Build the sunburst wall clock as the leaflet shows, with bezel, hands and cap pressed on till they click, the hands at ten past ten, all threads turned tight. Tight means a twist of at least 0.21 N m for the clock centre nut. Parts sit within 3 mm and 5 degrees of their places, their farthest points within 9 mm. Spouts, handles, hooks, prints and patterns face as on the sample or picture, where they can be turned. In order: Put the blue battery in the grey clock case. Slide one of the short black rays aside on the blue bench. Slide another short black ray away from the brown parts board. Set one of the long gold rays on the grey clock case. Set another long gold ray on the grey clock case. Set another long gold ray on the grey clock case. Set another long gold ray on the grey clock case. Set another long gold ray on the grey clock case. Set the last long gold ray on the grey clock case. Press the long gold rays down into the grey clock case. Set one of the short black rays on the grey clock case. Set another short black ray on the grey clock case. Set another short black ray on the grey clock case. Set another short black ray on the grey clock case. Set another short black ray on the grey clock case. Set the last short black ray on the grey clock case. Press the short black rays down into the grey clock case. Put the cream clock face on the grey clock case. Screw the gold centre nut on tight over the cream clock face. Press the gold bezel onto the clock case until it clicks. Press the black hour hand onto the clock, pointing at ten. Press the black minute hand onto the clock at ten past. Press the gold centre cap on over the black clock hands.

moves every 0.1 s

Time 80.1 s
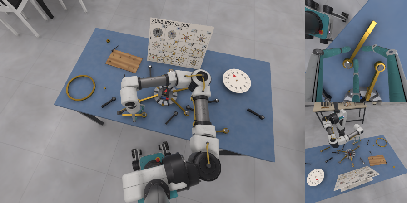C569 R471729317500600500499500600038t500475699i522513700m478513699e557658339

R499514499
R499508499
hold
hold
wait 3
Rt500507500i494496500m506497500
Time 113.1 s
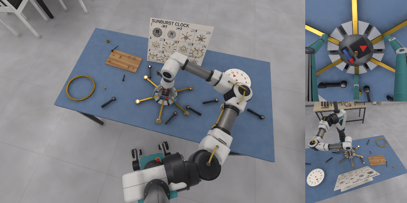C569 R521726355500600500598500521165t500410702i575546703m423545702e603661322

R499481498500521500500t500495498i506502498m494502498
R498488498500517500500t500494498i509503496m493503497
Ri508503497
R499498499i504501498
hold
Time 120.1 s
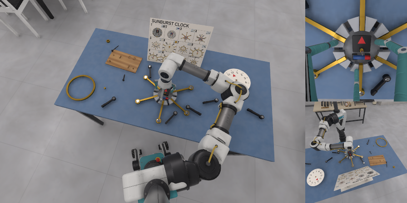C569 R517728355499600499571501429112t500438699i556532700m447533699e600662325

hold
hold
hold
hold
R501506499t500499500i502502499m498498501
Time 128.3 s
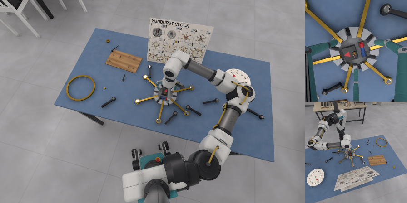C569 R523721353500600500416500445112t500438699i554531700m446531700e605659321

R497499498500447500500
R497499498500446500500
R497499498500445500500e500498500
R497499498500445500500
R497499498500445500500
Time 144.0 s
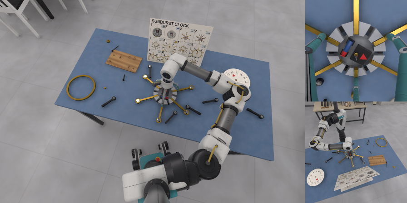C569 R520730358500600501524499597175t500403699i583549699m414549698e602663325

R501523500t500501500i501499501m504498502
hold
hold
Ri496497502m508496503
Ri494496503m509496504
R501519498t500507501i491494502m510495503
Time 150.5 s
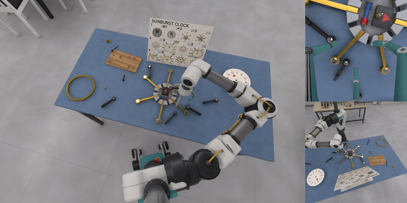C569 R545722341500600500552500586101t500443700i550529700m451528700e625659301

R540499473t500512500i490494500m511494500
R539499473499502500500t500512500i490494500m511494500
R537499475t500512500i490494500m511494500
R533499477500502499500t500512500i490494500m511494500
R526501481t500512500i489494500m511494500
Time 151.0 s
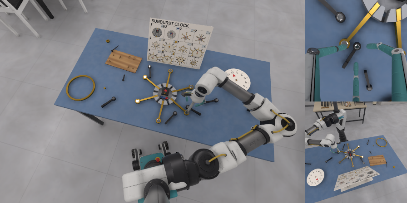C569 R561722331500600500554500584063t500463700i534520700m468518700e636656281

R518504487500501499500t500506500i489494500m505497500
R510504492t500505500i495497500m505497500
R505503496m502499500
R501500498t500509498i491495497m511494497
Rt500501500i498499500m501500500
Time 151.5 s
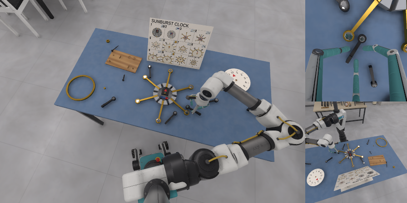C569 R568723327500600500555500584037t500476699i522513699m479512699e639655275

hold
hold
R499506499500501500500
R499513499500502500500
R499520498
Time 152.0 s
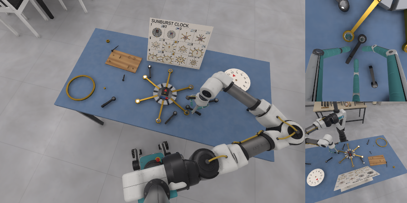C569 R568725327500600500555500583037t500475700i522513700m478513700e639655275

R499521499500502500500
R499518498
R499514499
R499508499
hold
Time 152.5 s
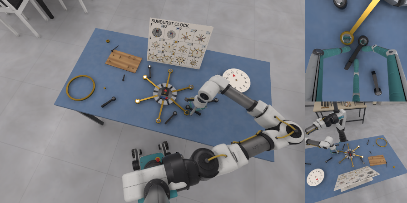C569 R568732327501600500557500582037t500475700i522513700m478513700e639656275

hold
hold
Rt500505501i494496500m506496500
Rt500512497
hold
Rt500511497i498499500
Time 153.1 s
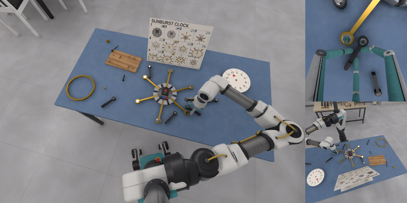C569 R568733327500600500557500582022t500485697i516509700m484509700e639656275

Rt500509498
Rt500508498
Rt500509497i499498499m501498499
Ri499497499m502496499
Ri498495499m502494499
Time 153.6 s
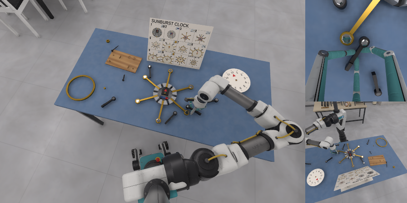C569 R568733327500600500557500582019t500491696i516511700m484511700e639656275

Ri498493498m503492499
Ri498491498m503490499
Ri498490498m503489498
hold
hold
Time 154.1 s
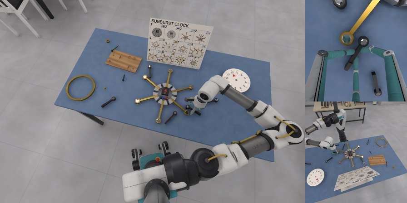C569 R568733327500600500557500582018t500490697i516508699m485509700e639656275

R499493499
R498486499
R495474503500502500500
R489468510500504500500
R478471522499507499500
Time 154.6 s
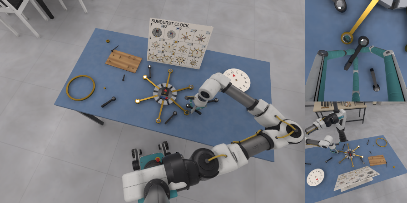C569 R566726328500600500558500581018t500489697i516508699m484508700e638656277

R467480533498511498500e477504553
R456489544498515497500
R449494552498518497500
R445497556498519497500
R443499558497520497500
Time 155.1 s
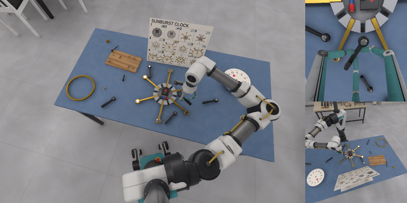C569 R550721345503600496574501568018t500489697i516508699m484508700e623658303

R443499559497520497500
R443499558497520497500
R443499558498520497500
R444500557498520498500
R449506553499518498500
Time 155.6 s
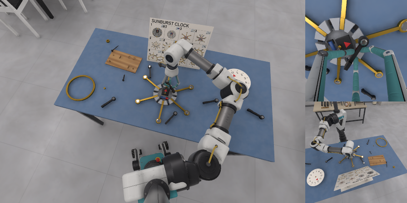C569 R529721367505599489589500546018t500489697i516508699m484508700e595660327

R456512546499516499500
R467516534499512499500
R478516523500508500500
R488511512
hold
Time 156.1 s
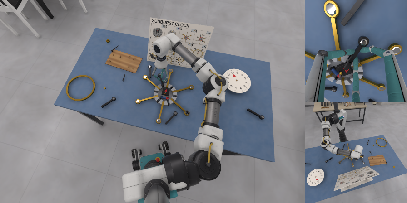C569 R514727383504599485596500528018t500489697i516508699m484508700e577662334

hold
hold
R499501499500499497500
R498503499500497495500
R497505499500497495500
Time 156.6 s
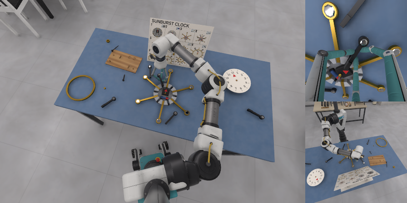C569 R513728384507599486596498529018t500489697i516508699m484508700e576662335

R498506499
R499505499
R500504498
hold
hold
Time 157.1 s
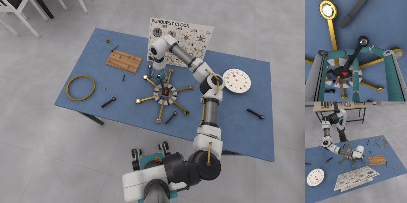C569 R513730384509599486595495530018t500489697i516508699m485508700e574662335

hold
Rt500507498i500501500m500501500
R499500499t500502499m500501500
R499499499t500499500m499500500
Rt500497500i501498500m499499500
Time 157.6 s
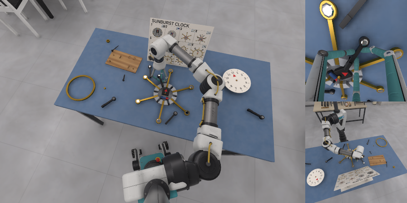C569 R513731384509599486595495530019t500489697i516511700m484510700e574662335

R500498499i502499500m498499500
R499496498t500497500i503500500m497500500
R499490498t500493501i506502500m494502500
R498484499t500491502i505503500m495503500
R495479504501502500500t500492502i503502500
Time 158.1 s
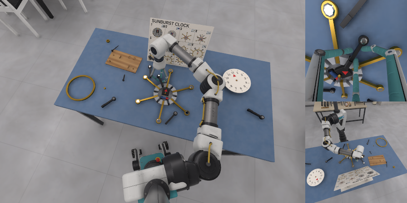C569 R513728384509599486595495530032t500481698i521511700m479511700e574661335

R490478510502504501500t500495502
R479484521505508503500t500497501
R468490532507511504500i500501500
R461496539509514505500t500499500
R459498541510515504500
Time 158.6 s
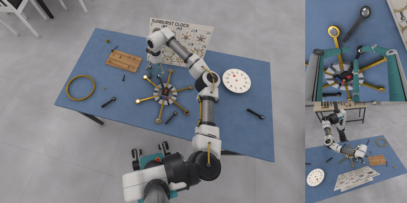C569 R506723392505599491598497521038t500475700i522512700m478513700e565658338

R466499533509512503500
R476498523507509502500
R487498512
R495498505
hold
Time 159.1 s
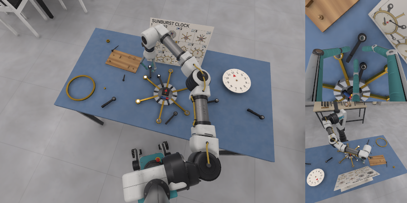C569 R495723404501600499600499507038t500475700i522513700m478513700e555657339

hold
hold
R499506499500501500500
R498513499
R498520499
R499521499501501500500
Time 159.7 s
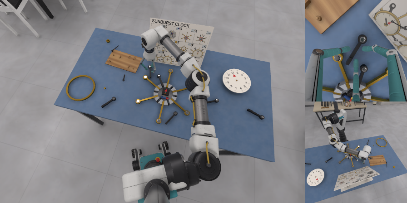C569 R494725405500600500600500506038t500475700i522513700m478513700e555659339

R499519498
R500514498
R499508498
hold
hold
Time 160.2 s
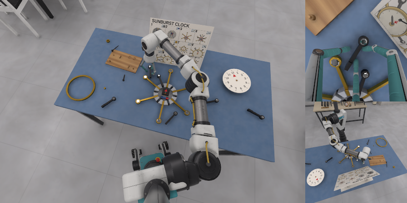C569 R494732404500600500600500505038t500475700i522513700m478513700e555662339

hold
Rt500505501i494496500m499501500
Rt500511497m501500500
Rt500511497i494497500m506497500
R500499499t500511497
Rt500509498m506497500
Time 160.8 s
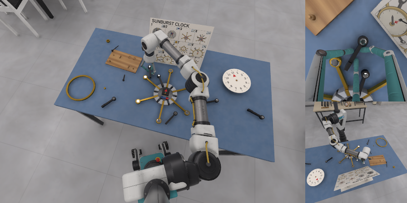C569 R494732405500600500600500505024t500486697i516509700m480511700e555662339

Rt500508498m506496500
Rt500509497i500498499m506496499
Ri500496499m507495499
Ri499495499m507493498
Ri498493499m507492497
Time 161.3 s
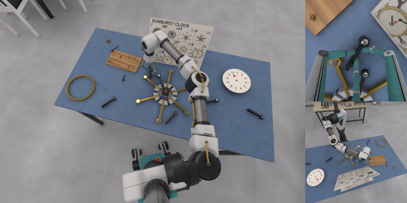C569 R494732405500600500600500505019t500492696i516511700m484511700e555662339

Ri498491498m506491497
Ri497490498m505490497
hold
hold
R499493499
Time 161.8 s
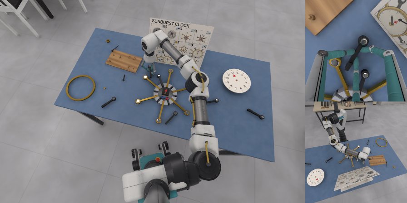C569 R494732405500600500600500505018t500490697i516508699m484509700e555662339

R499487498500499500500
R499478494499495500500
R499475487499490500500
R498479475498480500500
R498487464497469499500
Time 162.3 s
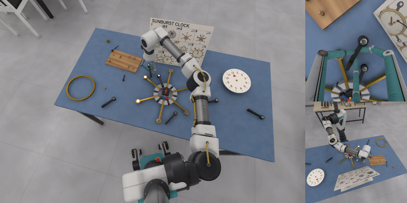C569 R494725401500600499599500515018t500490697i516508699m484509700e557659339

R498495451495458498500
R497498443495450497500
R496499437494446496500
R495499436495445496500
R496500441496449495500
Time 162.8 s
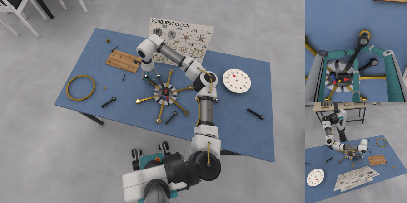C569 R493724379507600496567499574018t500490697i516508699m484509700e565659338

R496502448497456496500e506498499
R498505461497467496500
R498508472498477498500
R499508485
R499504493499495499500
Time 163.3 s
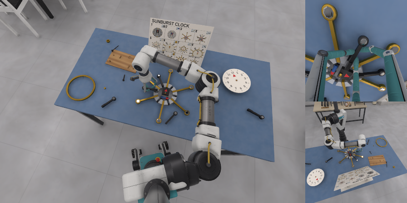C569 R493727364513599498526499597018t500490697i516508699m484509700e568659337

hold
hold
hold
hold
R499501498503500500500
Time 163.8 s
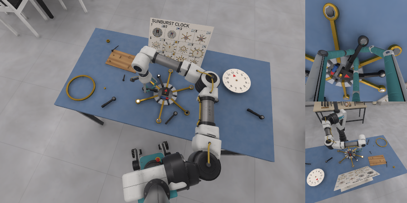C569 R493728363514599497525500597018t500490697i516508699m484509700e567660337

R499504496506500499500
R500506496
R500506497
R500505499501501499500
R499504499
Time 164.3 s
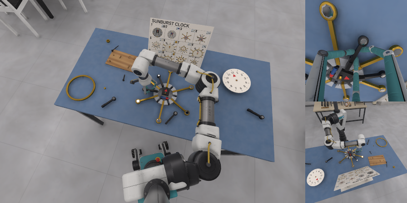C569 R493730363515599502525494597018t500490697i516508699m484509700e568660337

R499501499
hold
hold
R499500499t500504499i500501500m500500499
Rt500501500i499500500m500500501
Rt500499500i501500500m499500500
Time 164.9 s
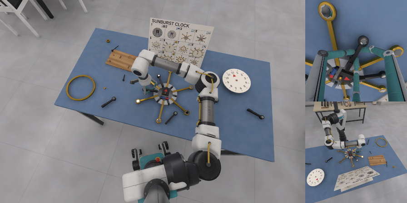C569 R493731363515599502525494597019t500490697i516509700m484511700e568660337

R500499499t500498500i502499500m499499500
R500498499t500497500i503500500m498500500
R500496499t500497500i503501500m497501500
R499491499t500491501i506503500m493503500
R498486499t500491502i504503500m495502500
